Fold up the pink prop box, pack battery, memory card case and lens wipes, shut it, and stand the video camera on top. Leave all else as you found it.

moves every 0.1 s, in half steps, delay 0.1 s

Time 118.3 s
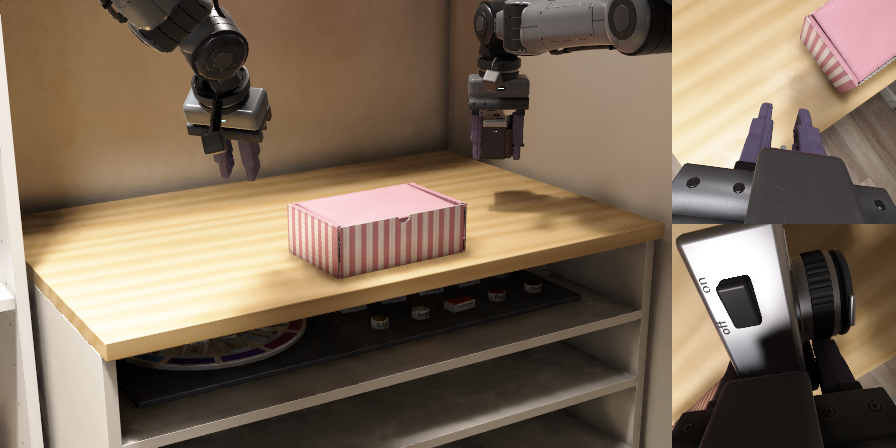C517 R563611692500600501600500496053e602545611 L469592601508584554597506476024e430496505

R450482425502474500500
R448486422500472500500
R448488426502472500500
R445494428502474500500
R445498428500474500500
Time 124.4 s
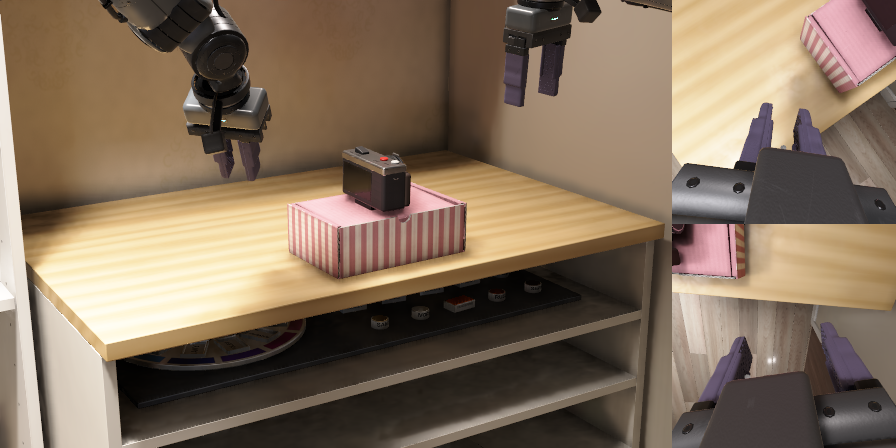C517 R569577641496599510569496572072e633541572 L469592601508584554597506476024e430496505

hold
hold
hold
hold
hold
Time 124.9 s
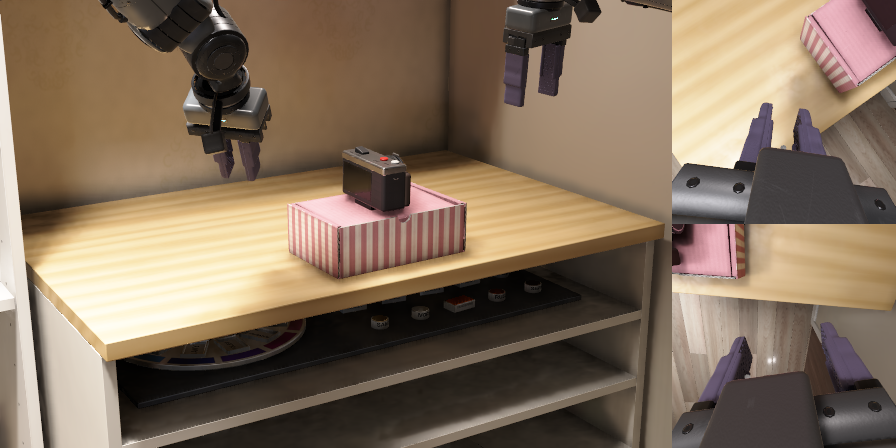C517 R569577641496599510569496572072e633541572 L469592601508584554597506476024e430496505

done
